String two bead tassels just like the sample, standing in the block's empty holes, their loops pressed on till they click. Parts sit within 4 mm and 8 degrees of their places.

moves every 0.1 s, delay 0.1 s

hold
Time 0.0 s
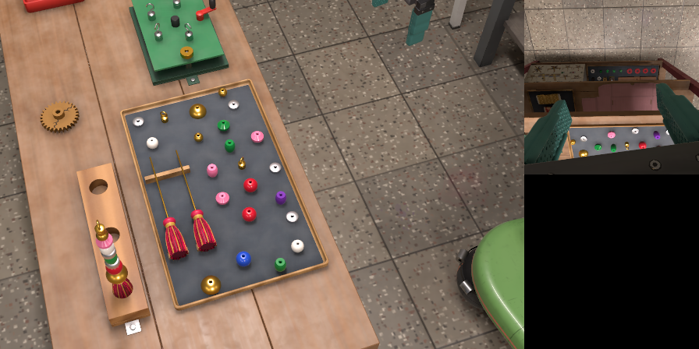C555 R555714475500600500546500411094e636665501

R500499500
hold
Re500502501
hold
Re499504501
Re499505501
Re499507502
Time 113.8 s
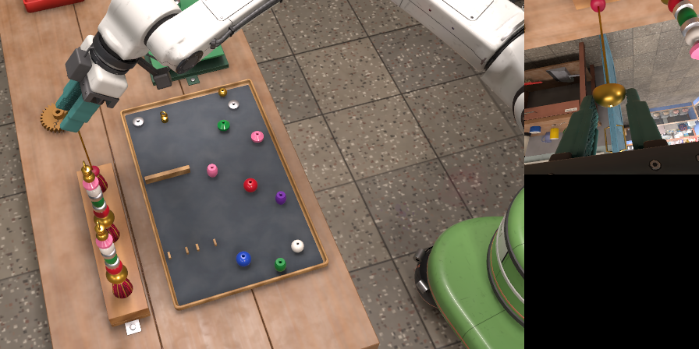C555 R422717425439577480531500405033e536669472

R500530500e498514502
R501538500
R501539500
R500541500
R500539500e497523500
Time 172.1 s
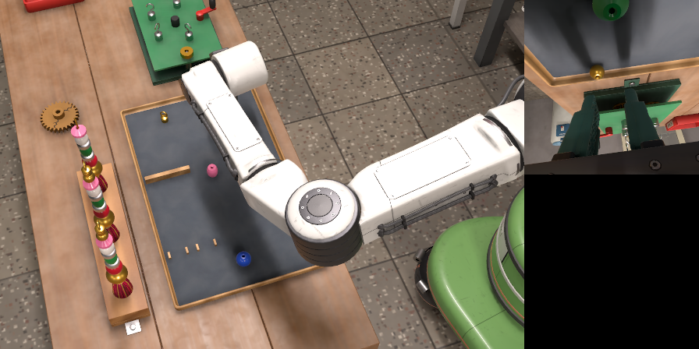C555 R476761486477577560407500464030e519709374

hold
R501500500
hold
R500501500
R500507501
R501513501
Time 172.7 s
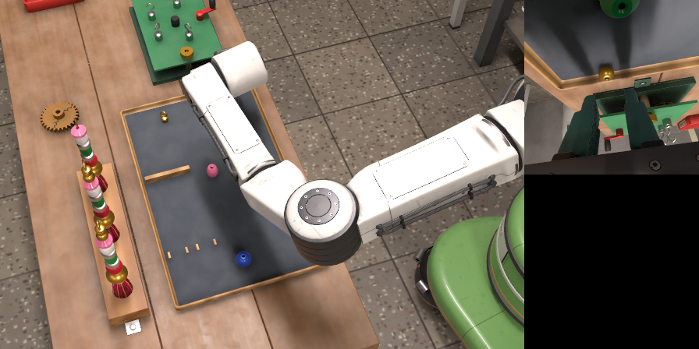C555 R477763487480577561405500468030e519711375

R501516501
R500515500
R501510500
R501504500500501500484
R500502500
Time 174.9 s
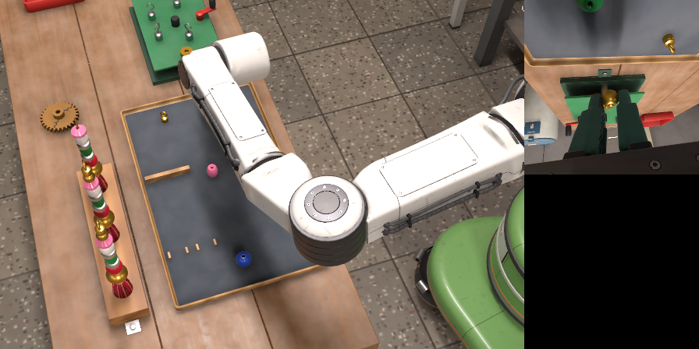C555 R469750477463577553418500443017e520700369

R480479476500481500500e502482493
R481479476500481500500e501480497
R481479476500481500500
R481478476500481500500
R481479475500481500500
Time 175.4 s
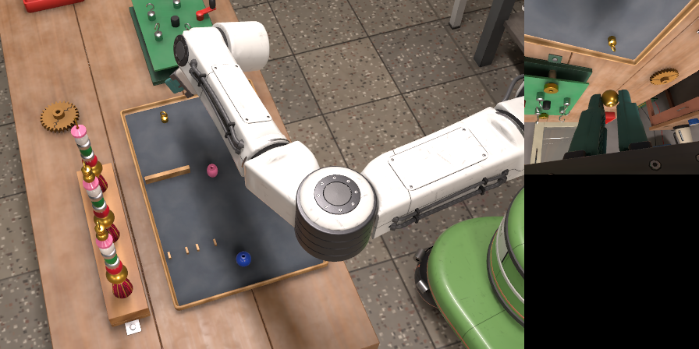C555 R458739464447577537443500418017e521690366

R482479476500481500500
R482478475499480500500e499480504
R482479475499480500500e499480505
R482479475500481500500e499481506
R482479475500481500500
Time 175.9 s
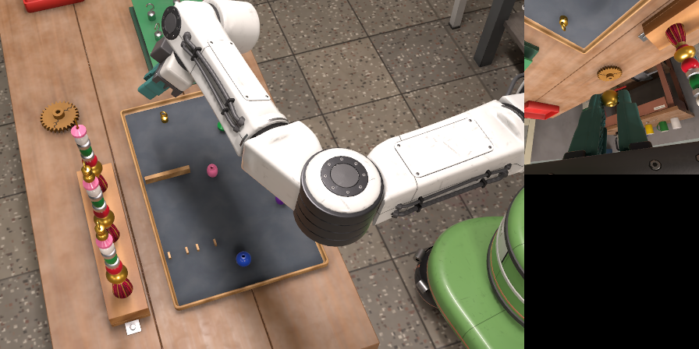C555 R448728451438577516476500403017e521681367

R483478475500481500500
R483479475500481500500
R483480476499481500500
R482481477499481500500
R480485478500483501500e496488514
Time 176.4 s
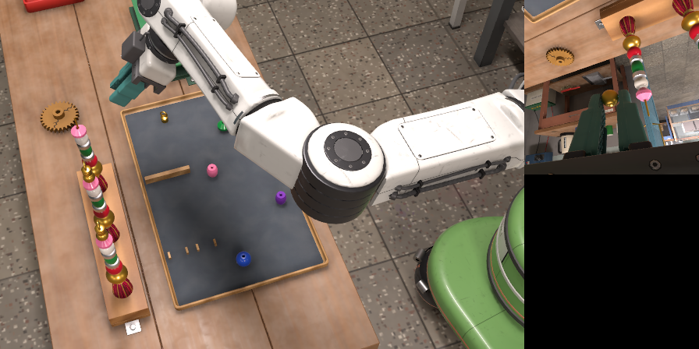C555 R439717437436577493511500401017e520673371

R478489480500486501500
R476493484500492500500
R475497487500497500500
R478500490
R483501494
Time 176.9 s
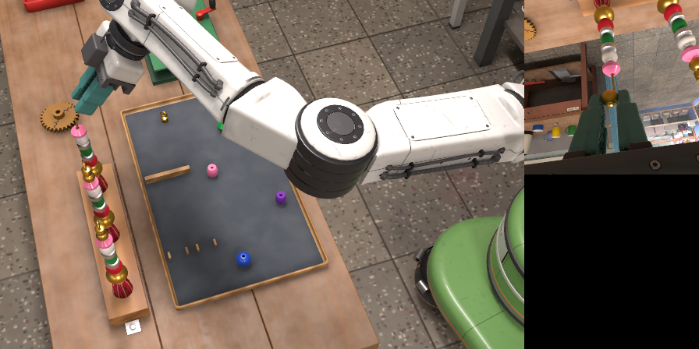C555 R427712428439577480531500405017e518671377

R490501497
hold
hold
hold
R501502500
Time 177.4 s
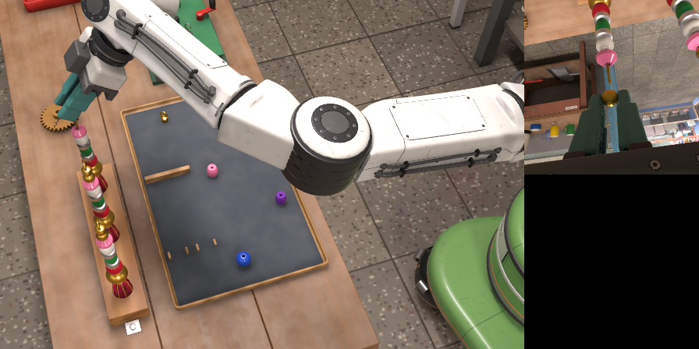C555 R422713426439577480531500405017e517673379

R502506499
R502508499
R501508500
R500510501e500501500
R500513500
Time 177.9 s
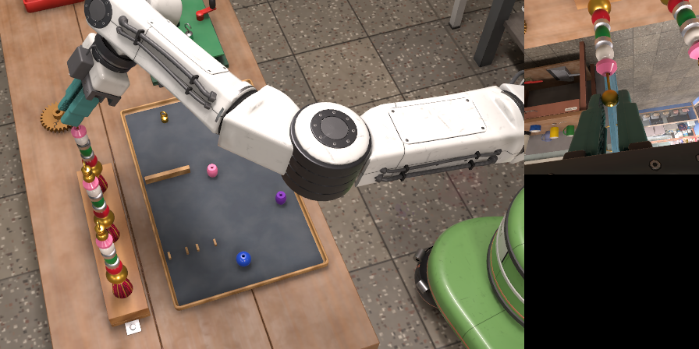C555 R422716426439577480531500405017e517674378

R500511500
R500509500500500500511
R501506500
hold
R500500500
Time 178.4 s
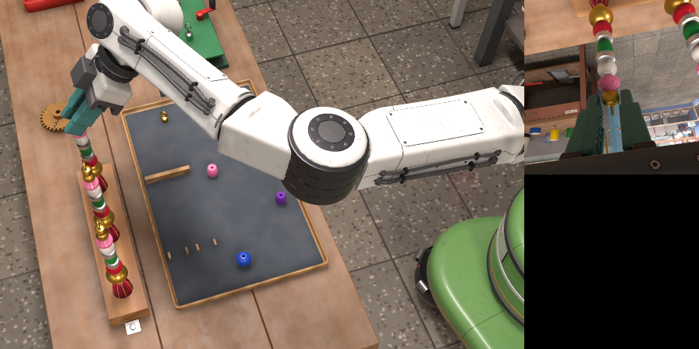C555 R423721425439577480531500405028e517676378

hold
hold
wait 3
R507499502
R515498505
R523500511
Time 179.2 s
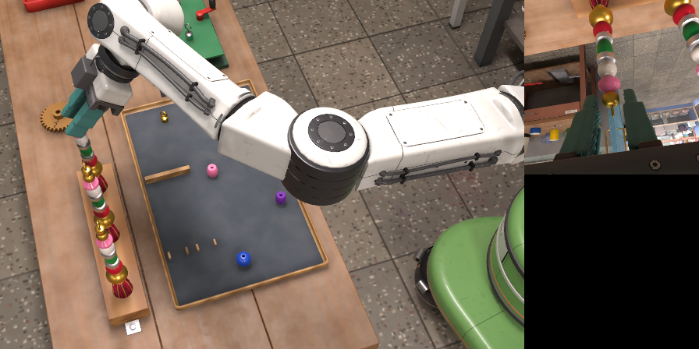C555 R423721426439577480531500405028e517676378

R528506518500501500500
R525519525500502499500e498502504
R519530531500503499500
R515536535500504500500
R514537536500505500500
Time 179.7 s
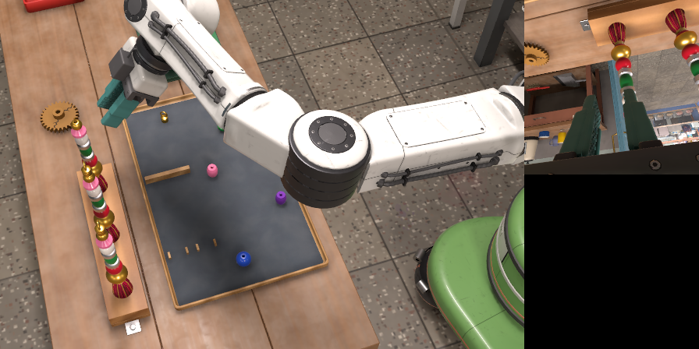C555 R435728437438577482528500404028e516677378

R514537536500504500500
R514537535500504500500e492518523
R514537535500504500500e493517524
R513536534500504500500e494519523
R513533532500504500500e496521522
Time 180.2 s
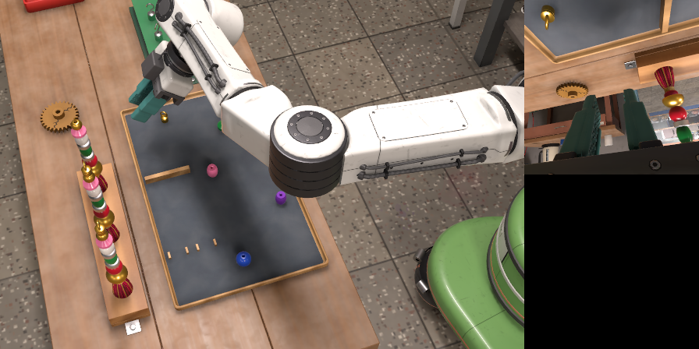C555 R443748456437576487521500402028e512688389

R511529528500504500500e497517521
R508522520
R505514512500501500500
R503505506500501500500
hold
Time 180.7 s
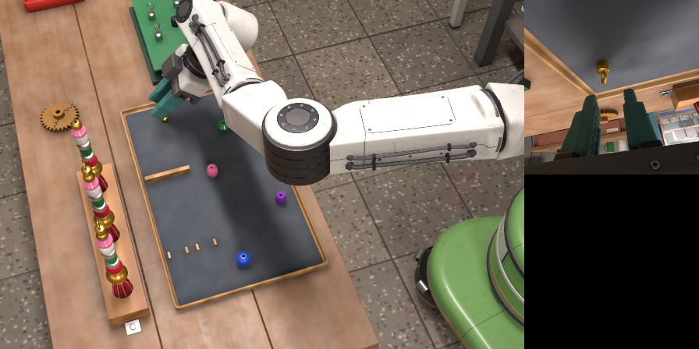C555 R447762468436576490516500401028e511696398

hold
hold
R500507500
R499514500
R499517500
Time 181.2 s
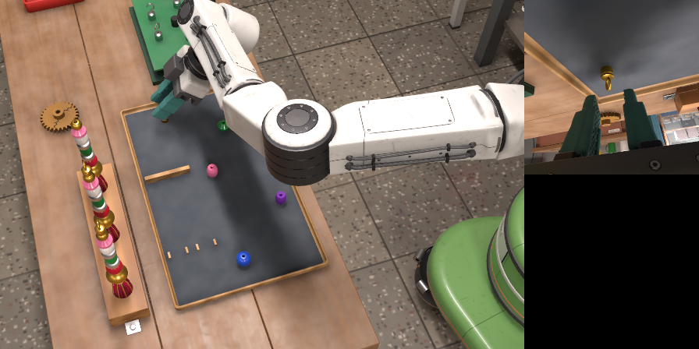C555 R448764469436577490515500401028e511697399

R500515500
R501510500
R500505500500500500472
hold
R500501500
